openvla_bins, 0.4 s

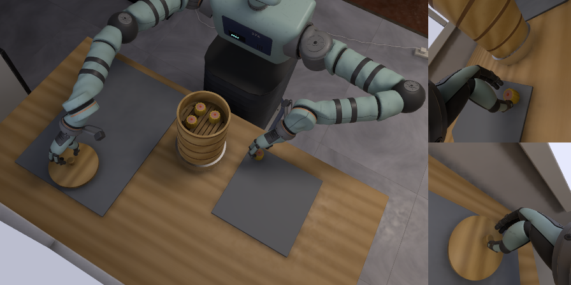R -428 43 1093, -6 44 89, -79 53 -32, 28, tips 12 19 104, 18 60 106, 4 59 105. L 148 23 1183, -7 44 90, 90 -35 24, 38, tips 13 -14 104, 17 -65 105, 3 -65 105. Base. Camera 1916, 7 -44 -89

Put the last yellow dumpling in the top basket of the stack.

128 128 128 128 128 128 90 128 128 128 128 128 128 128 128 128 126 135 142 128 128 128 139 128 131 128 129 125 128 128 126 128 128 128 128
